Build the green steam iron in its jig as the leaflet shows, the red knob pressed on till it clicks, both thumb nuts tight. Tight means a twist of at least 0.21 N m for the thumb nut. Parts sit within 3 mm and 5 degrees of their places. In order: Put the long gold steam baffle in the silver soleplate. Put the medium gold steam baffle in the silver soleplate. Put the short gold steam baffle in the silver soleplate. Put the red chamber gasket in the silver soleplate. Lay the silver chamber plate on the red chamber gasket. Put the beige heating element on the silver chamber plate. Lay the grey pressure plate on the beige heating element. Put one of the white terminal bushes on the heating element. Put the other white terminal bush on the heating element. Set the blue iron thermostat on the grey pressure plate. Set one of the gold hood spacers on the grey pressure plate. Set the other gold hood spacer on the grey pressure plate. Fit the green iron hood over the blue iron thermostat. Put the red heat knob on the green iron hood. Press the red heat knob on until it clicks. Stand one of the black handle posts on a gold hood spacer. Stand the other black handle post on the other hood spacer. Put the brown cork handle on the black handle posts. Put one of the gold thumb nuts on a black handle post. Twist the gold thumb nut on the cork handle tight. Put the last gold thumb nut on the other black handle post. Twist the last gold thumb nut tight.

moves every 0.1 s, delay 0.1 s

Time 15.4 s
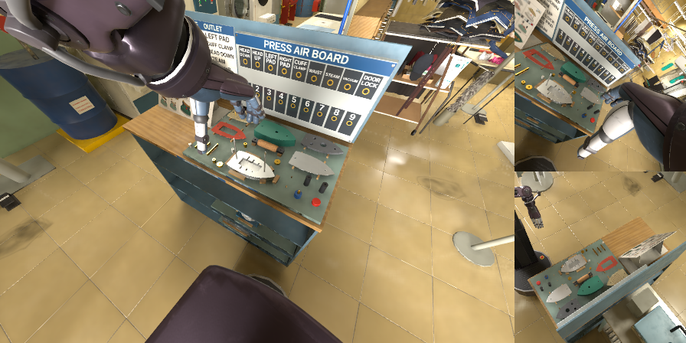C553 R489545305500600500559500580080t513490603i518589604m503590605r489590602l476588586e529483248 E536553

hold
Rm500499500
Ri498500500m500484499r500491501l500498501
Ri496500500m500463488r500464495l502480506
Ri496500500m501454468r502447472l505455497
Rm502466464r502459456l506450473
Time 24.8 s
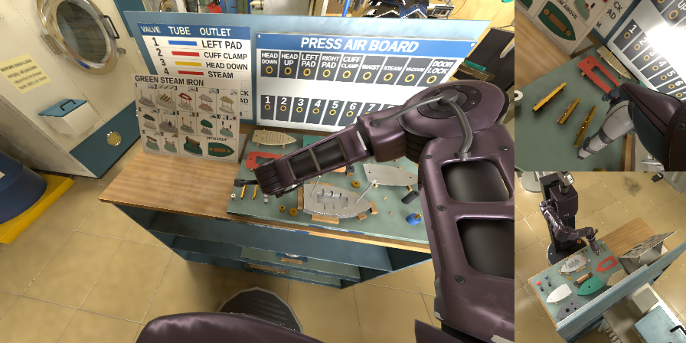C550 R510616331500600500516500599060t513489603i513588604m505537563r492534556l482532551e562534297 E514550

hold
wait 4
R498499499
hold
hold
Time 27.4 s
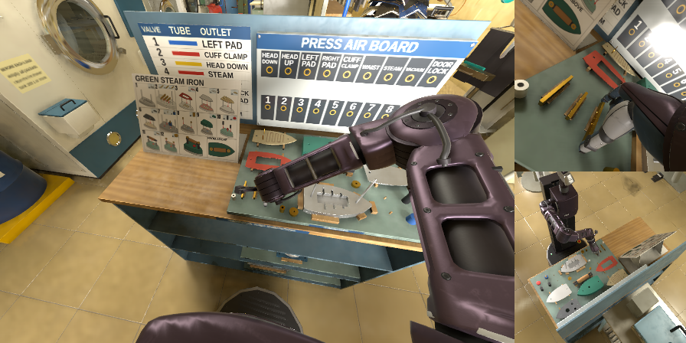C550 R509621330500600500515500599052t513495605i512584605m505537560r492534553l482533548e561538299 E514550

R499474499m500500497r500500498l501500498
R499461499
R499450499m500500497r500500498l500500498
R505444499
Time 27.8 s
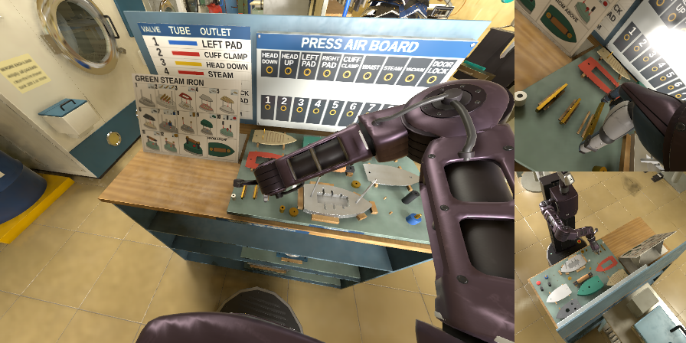C550 R509610330500600500515500599052t513495605i512584605m505537556r492533551l483533546e563528295 E514550

R514445497m500500498r500500498l500500498
R528455495e529468472
R543469492m500501498r500501498l500501499
R553479491
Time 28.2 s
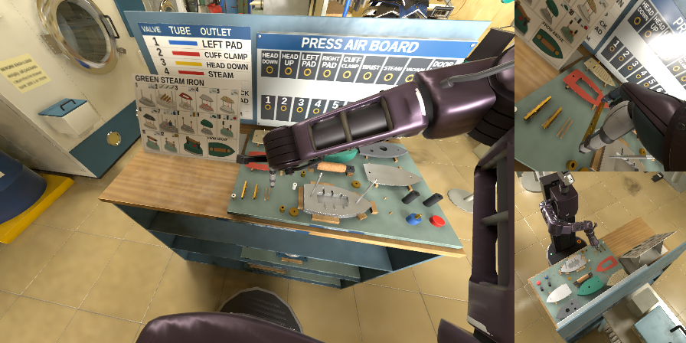C550 R517590329500600501515499599052t513495605i512584605m505537554r492533549l482533544e575516285 E514550

R557484491
R557484491
R556484491e544500454
R551494491
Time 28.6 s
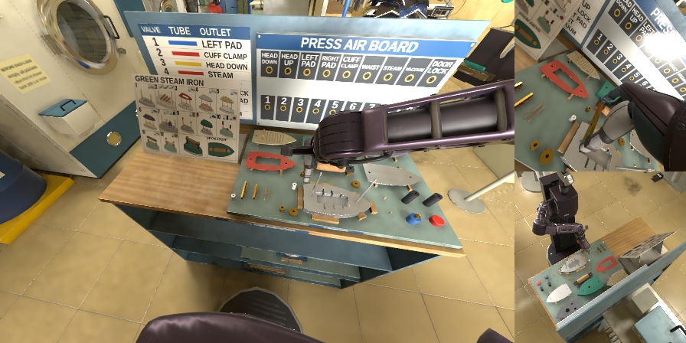C550 R539584325499600501515500599053t513495605i512584605m505538552r492534548l482534543e594516268 E514550

R542511492
R529532495e523530488
R514548498e515539505
R503555500
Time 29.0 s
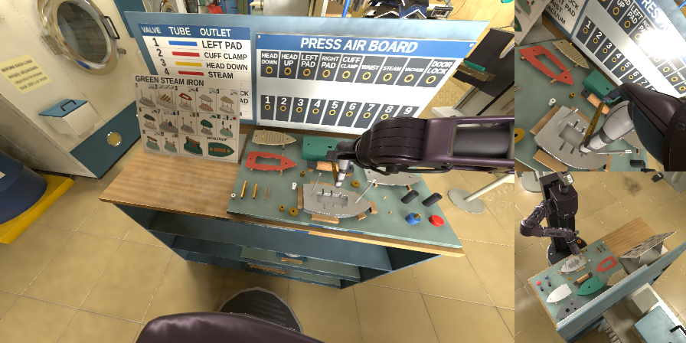C550 R554590323499600500515500599053t513495605i512584605m505538552r492534548l482534543e603526263 E514550

R499555500
R498546500e504538511
R499533499e502532507
R499519499e503519502
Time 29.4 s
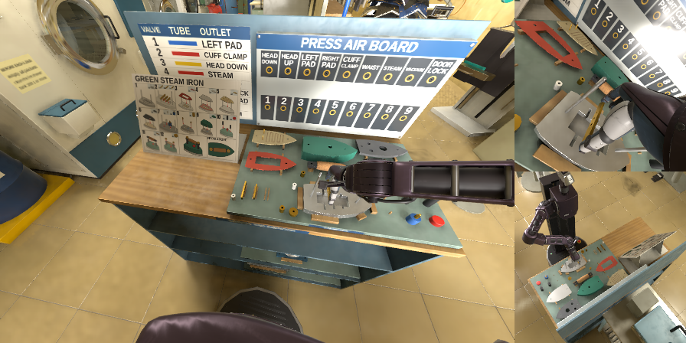C550 R555610323500600500515500599053t513495605i512584605m505538552r492534548l482534543e605540267 E514550

R499508499
hold
Rt499515502i501483503r500501499l500501499
hold
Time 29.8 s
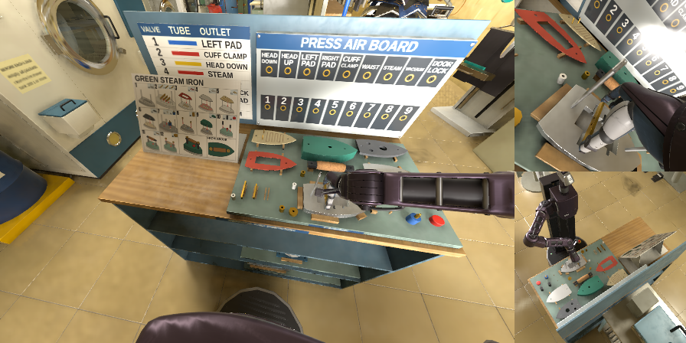C550 R555614323500600500515500599053t513495605i512584605m505538552r492534548l482534543e605542268 E514550

hold
R499502500t501514502i500491501r500501500
R498505501t501513501i500498500
hold
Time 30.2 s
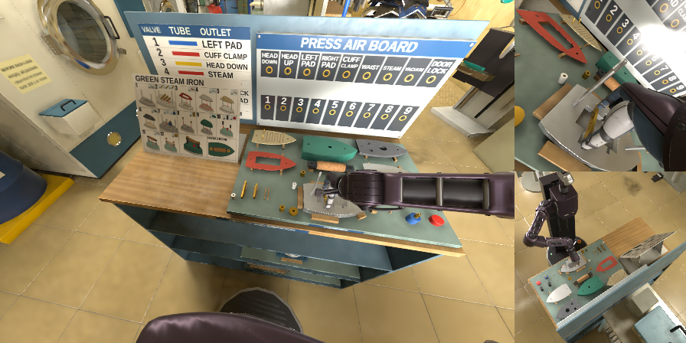C550 R555614323500600500515500599040t512500606i513567608m505538552r492535547l482535543e605542269 E514550

hold
hold
hold
hold
R502501504501502502500
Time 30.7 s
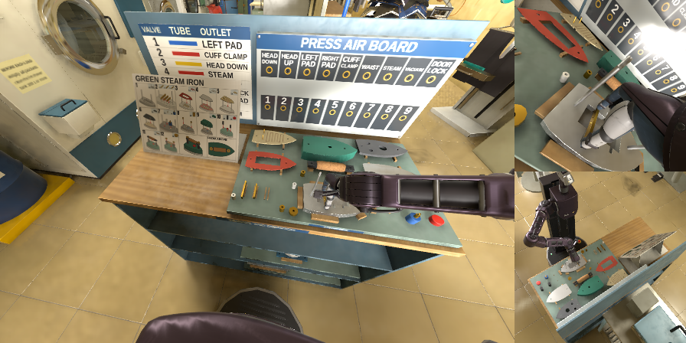C550 R554615322500600500515500599039t512500606i513566608m505538552r492536547l482535543e605543269 E514550

R503502506502504504500
R504502507503505506500
R504502507503504506500
R504502507502503504500
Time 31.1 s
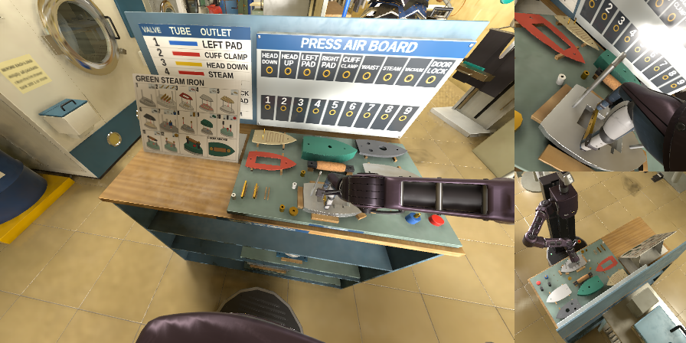C550 R555615324493600503520498598041t512497605i514565608m505538552r492536547l482535543e607545267 E514550

hold
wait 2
R501502506
R501502507
R501502507500501501500
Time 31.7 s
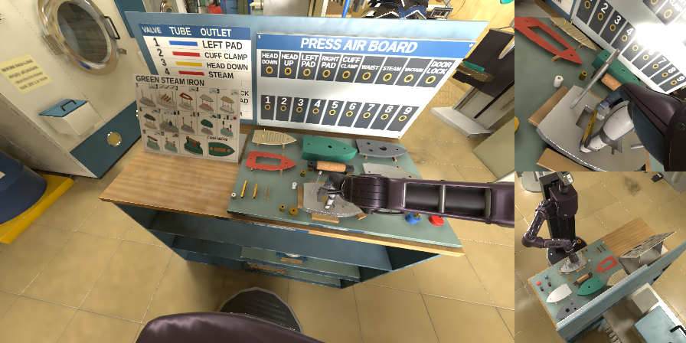C550 R556615324491600504521498598043t512495605i514565608m505538552r492536547l482535543e607545266 E514550

hold
hold
R501502506501500499500
R501503506
